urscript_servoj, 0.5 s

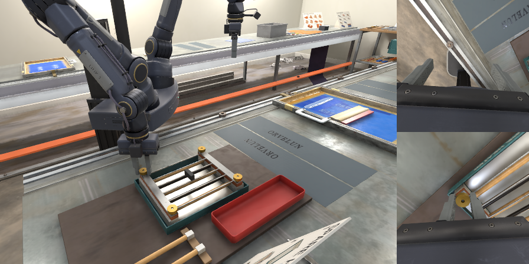R joints 115 29 58 126 -65 36 -105, 174 -475 74, 0 0 -100, 100 9 0, 26. L joints -33 27 -6 88 -16 75 33, 442 57 331, 0 0 -100, 0 -100 0, 110. Torso joints 591. Base. Camera 440 -1064 544, -13 87 -48, 99 13 -3
servoj([2.0039, 0.4985, 1.0098, 2.2007, -1.1416, 0.6321, -1.8375]) # right
rq_move(195) # right
servoj([-0.5819, 0.4748, -0.0971, 1.5328, -0.2714, 1.3159, 0.5842]) # left
rq_move(0) # left
set_torso([0.591])
set_base([0.000, 0.000, 0.0000])

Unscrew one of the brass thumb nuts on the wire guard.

servoj([2.0055, 0.4970, 1.0103, 2.2016, -1.1392, 0.6316, -1.8703]) # right
rq_move(161) # right
